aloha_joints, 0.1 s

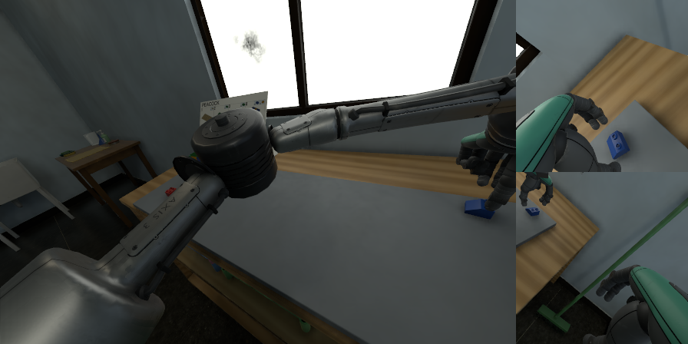R joints 148 104 -76 120 99 -99 13, 403 -425 220, 0 0 -100, 100 8 0, 54, tips 15 12 124, 24 81 126, 7 81 125, -10 40 66, -21 39 59. L joints 125 4 -93 72 70 -73 62, 653 -116 72, -1 1 -100, -98 19 1, 54, tips 15 -12 124, 23 -81 125, 6 -81 125, -10 -40 66, -22 -39 59. Torso joints 69. Base. Head 35 12. Camera 254 53 343, 66 56 -50, 53 -82 -22
[2.176, 0.068, -1.622, 1.265, 1.223, -1.271, 1.075, 0.56, 0.015, -0.012, 0.124, 0.023, -0.081, 0.125, 0.006, -0.081, 0.125, -0.010, -0.040, 0.066, -0.022, -0.039, 0.059, 2.581, 1.810, -1.335, 2.088, 1.726, -1.730, 0.228, 0.57, 0.015, 0.012, 0.124, 0.024, 0.081, 0.126, 0.007, 0.081, 0.125, -0.010, 0.040, 0.066, -0.021, 0.039, 0.059, 0.069, 0.000, 0.000, 0.000, 0.614, 0.206]

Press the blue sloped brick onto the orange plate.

[2.170, 0.063, -1.619, 1.255, 1.218, -1.259, 1.067, 0.56, 0.015, -0.012, 0.124, 0.023, -0.081, 0.125, 0.006, -0.082, 0.125, -0.010, -0.040, 0.066, -0.022, -0.039, 0.059, 2.581, 1.810, -1.335, 2.088, 1.727, -1.729, 0.228, 0.57, 0.015, 0.012, 0.124, 0.024, 0.081, 0.125, 0.007, 0.082, 0.125, -0.010, 0.040, 0.065, -0.021, 0.039, 0.059, 0.069, 0.000, 0.000, 0.000, 0.614, 0.207]
